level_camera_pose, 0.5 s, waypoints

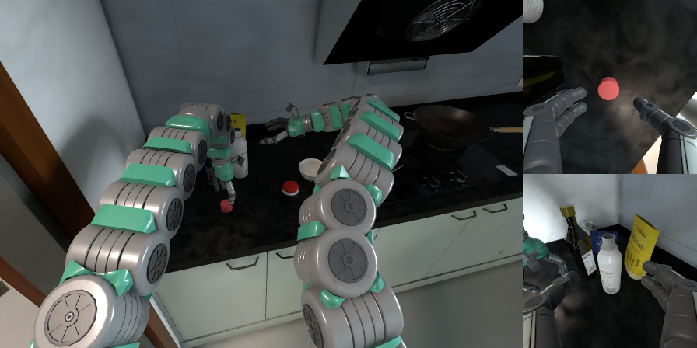R 20 532 843, -89 41 22, 24 0 97, 89, tips 0 -53 146, 12 53 146, -12 53 147. L -127 670 667, 0 100 0, 55 0 -84, 66, tips 0 42 146, 12 -41 147, -12 -41 146. Camera 750, 0 65 76, 100 0 0
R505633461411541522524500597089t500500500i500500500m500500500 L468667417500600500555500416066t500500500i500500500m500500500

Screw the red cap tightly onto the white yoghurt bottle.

R489654464411540522524500597077t500504500i500494501m500495501 L468678417500600500555500416043t500490499i500510500m500510500
